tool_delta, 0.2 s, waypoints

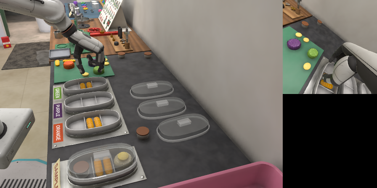R -224 489 979, -6 100 -2, 95 6 29, 34, tips 21 28 177, 21 106 178, 9 62 106, -14 57 94, -31 55 84. Base. Camera 563, 1 54 84, 100 -1 0

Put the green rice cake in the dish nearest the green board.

R549523500494500500510t500493500i500506500m500500500r500500500l500500500 B500500500
